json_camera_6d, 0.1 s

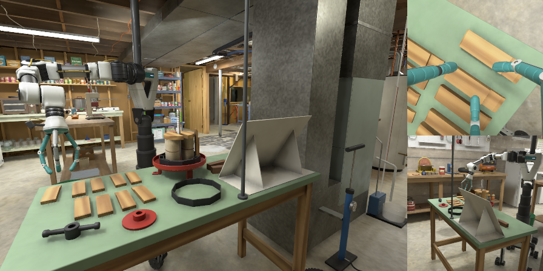R -539 128 750, 18 98 -12, -47 20 86, 61, tips 0 -37 199, 32 18 199, -32 19 199. Base. Camera 342, -1 -98 -18
{"arm": {"position": [-0.539, 0.128, 0.750], "rotation": [-0.865, 0.097, -0.493, -0.469, 0.196, 0.861], "gripper": 0.061, "thumb": [0.000, -0.037, 0.199], "index": [0.032, 0.018, 0.199], "middle": [-0.032, 0.019, 0.199]}, "base": [0.000, 0.000, 0.000]}

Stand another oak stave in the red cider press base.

{"arm": {"position": [-0.571, 0.169, 0.753], "rotation": [-0.872, 0.098, -0.479, -0.454, 0.203, 0.868], "gripper": 0.061, "thumb": [0.000, -0.038, 0.199], "index": [0.032, 0.018, 0.199], "middle": [-0.032, 0.019, 0.199]}, "base": [0.000, 0.000, 0.000]}
